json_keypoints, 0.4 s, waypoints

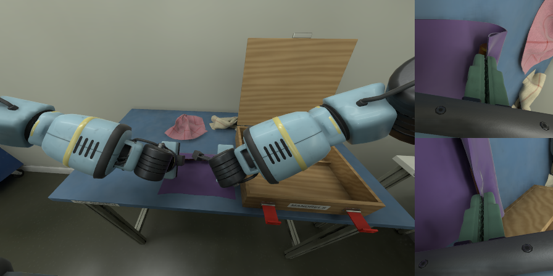R 545 -25 35, 69 -2 -73, 73 1 69, 3. L 541 150 36, 67 0 -74, 74 -1 67, 2. Base. Head 5 42. Camera 207 7 451, 74 6 -67, 9 -100 0
{"right": {"points": [463.0, -23.0, 122.3, 536.9, -25.0, 27.1, 553.7, -24.9, 42.9]}, "left": {"points": [459.9, 150.4, 124.5, 548.9, 150.0, 43.2, 532.7, 150.3, 28.4]}, "base": [0.0, 0.0, 0.000], "head": [0.086, 0.732]}

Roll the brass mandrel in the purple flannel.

{"right": {"points": [457.8, -22.3, 116.7, 534.2, -24.6, 23.3, 551.9, -24.4, 41.3]}, "left": {"points": [453.6, 150.0, 119.5, 545.2, 149.7, 41.3, 530.8, 149.9, 27.1]}, "head": [0.084, 0.732]}
